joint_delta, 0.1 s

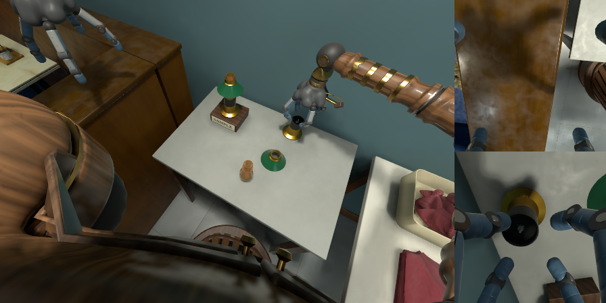R joints 30 82 -93 89 82 -86 -52, 734 -90 964, 1 0 -100, -37 93 0, 74, tips 0 -46 179, 47 0 178, 0 47 178, -47 0 179. L joints 103 105 -74 113 -76 94 -40, 458 641 1266, 10 10 -99, 61 -79 -2, 195, tips 0 110 179, 110 0 179, 0 -110 179, -110 0 179. Torso joints 367. Camera 99 26 1595, 47 17 -86, 35 -94 0

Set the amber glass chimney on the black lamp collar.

R508516505576516483565499t500500500i500500500m500500500r499500500 L500501502498502501499500 T498
